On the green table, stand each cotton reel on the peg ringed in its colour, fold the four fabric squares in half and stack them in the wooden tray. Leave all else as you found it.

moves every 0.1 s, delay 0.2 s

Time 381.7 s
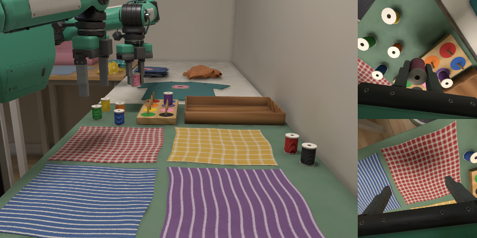C517 R446539450499600500516500599110e400497370 L462549525500600500581500558030e462490618

L531498486
L530499487
L528502488
L525505489
L515511494
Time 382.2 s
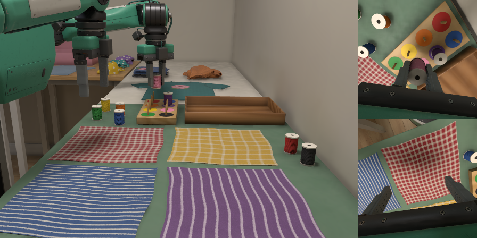C517 R446539450499600500516500599110e400497370 L480549517499600500581500558030e466491609

L505515498
L500512500
L499507501
hold
hold
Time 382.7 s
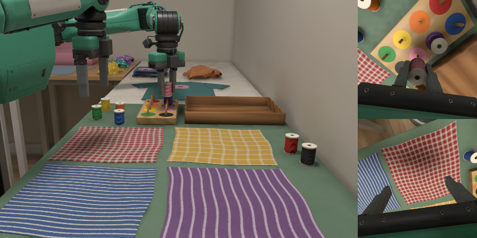C517 R446539450499600500516500599110e400497370 L487555513500600500581500558030e467495605

hold
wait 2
L500500501e500497499
L500501501
L499502500
L499503501
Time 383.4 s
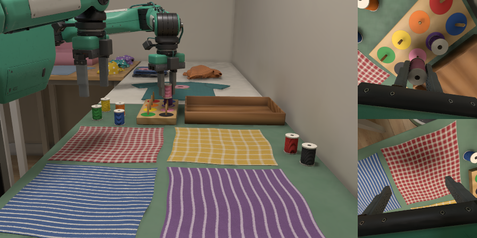C517 R446539450499600500516500599110e400497370 L487556514500600500581500558030e467495605

L499504501
L499505501
L499505501
L499505501
L499505501
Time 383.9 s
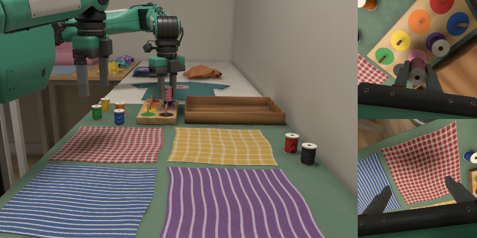C517 R446539450499600500516500599110e400497370 L487559514500600500581500558030e468496605

L499504501
L499504500
L499505500
L499505501
L499504501
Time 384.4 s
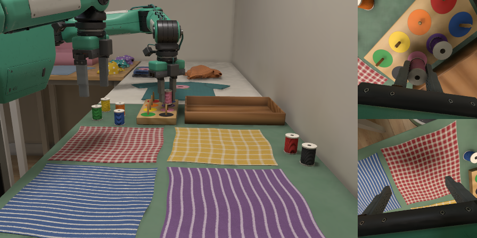C517 R446539450499600500516500599110e400497370 L487561514500600500581500558030e468497605

L499504501
L499505501
L499505501
L500504500
L500503500
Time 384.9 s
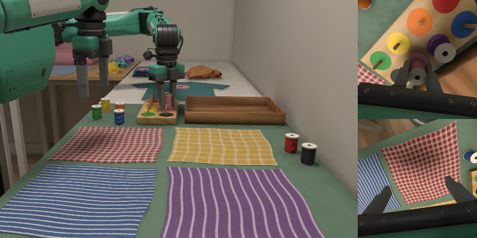C517 R446539450499600500516500599110e400497370 L487565514500600500581500558030e468500605

L499502501
L499501501
hold
hold
L499500501500500500518
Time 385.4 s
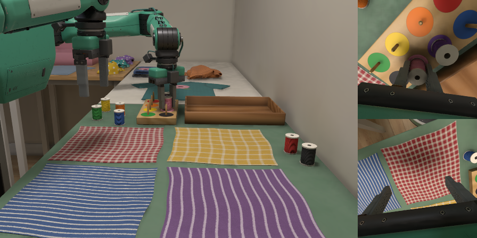C517 R446539450499600500516500599110e400497370 L487566514500600500581500558030e468500604

hold
hold
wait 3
L500496500
L500493500
L499488501
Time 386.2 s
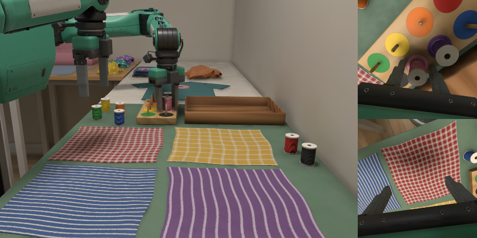C517 R446539450499600500516500599110e400497370 L487567514500600500581500558048e468500604

L499483501
L498477501
L496473500e498485501
L488475501
L477481501
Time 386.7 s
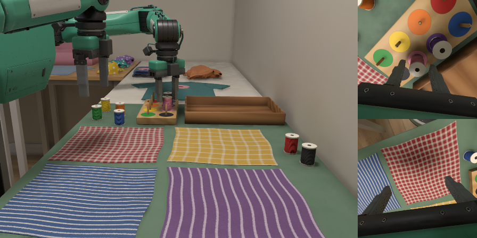C517 R446539450499600500516500599110e400497370 L487559514500600500581500558048e468497605

L469490502
L466498503500500500503
L465501503
L464501502e499497503
L465501502e499496501
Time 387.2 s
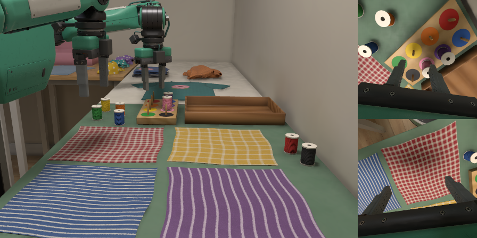C517 R446539450499600500516500599110e400497370 L475551514500600500581500558051e466492607

L465501502e500499500
L465504502e501502499
L467508502e501502497
L475518502
L485526501
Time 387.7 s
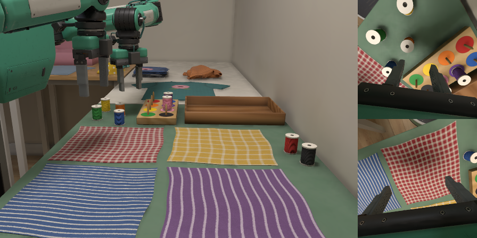C517 R446539450499600500516500599110e400497370 L454553516500600500581500558051e466491608

L493530501
L498529501
L499524501
L499517501
L499511501
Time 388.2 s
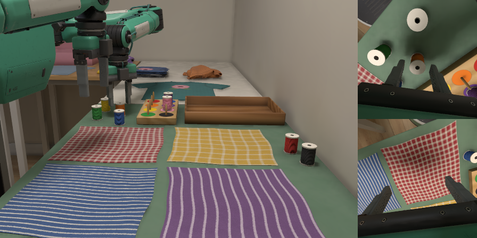C517 R446539450499600500516500599110e400497370 L448566516500600500581500558051e467498606

L500506500
L500503500
hold
hold
L499499501500500500494
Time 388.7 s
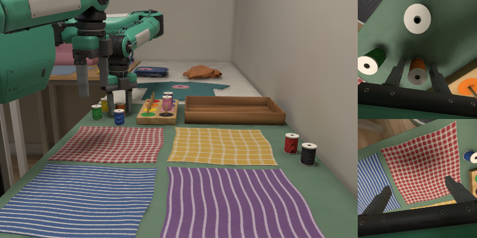C517 R446539450499600500516500599110e400497370 L448573516500600500581500558051e468502606

hold
L499499500500500500494
L499499500500500500494
L499499501499500500494
L499499501499500500494
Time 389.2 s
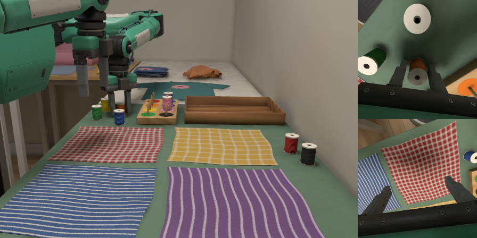C517 R446539450499600500516500599110e400497370 L448573516500600500581500558043e468502606

L499500501500500500494
L500500500500500500494
hold
L499500501
L499500501500500500494
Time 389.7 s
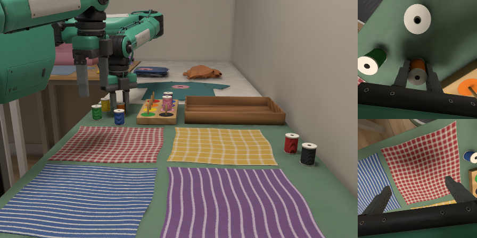C517 R446539450499600500516500599110e400497370 L448572516500600500581500558031e468502606

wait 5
L499496501
L499492501e499492499
L499484501e499488501
L499477500
L499471500
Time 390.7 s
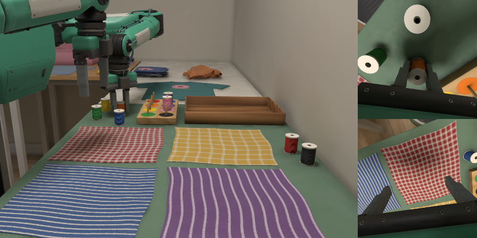C517 R446539450499600500516500599110e400498370 L448571516500600500581501558031e468500606

L500467501
L505465504
L512469507
L520479511
L527488514
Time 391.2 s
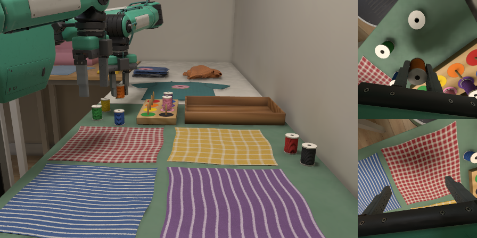C517 R446539450499600500516500599110e400497370 L449555517500600500581500558031e466492608

L530495516e493499518
L531498517
L530499516
L528502515
L519510511
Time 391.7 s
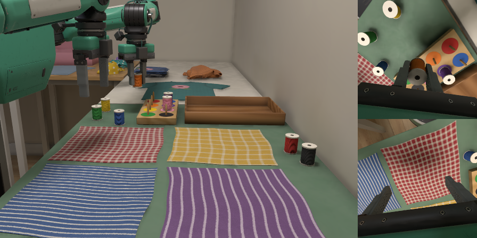C517 R446539450499600500516500599110e400497370 L464549524499600500581501558031e463490617

L510516506
L503514502
L500509501
L499504500
L499501500
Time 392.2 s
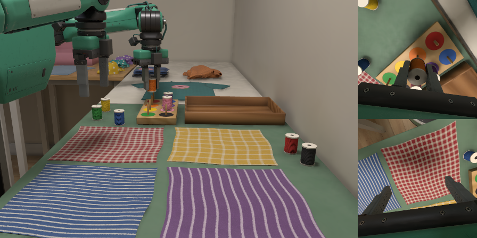C517 R446539450499600500516500599110e400497370 L474554528499600500581501558031e462494621

hold
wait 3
L499500501
L499502501
L499504500
L499504500
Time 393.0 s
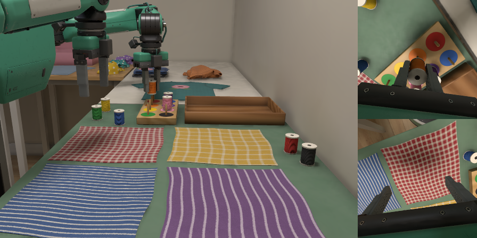C517 R446539450499600500516500599110e400497370 L474556528500600500581501558031e462495621

L499504500
L499505501
L499505501
L499505501
L499505500
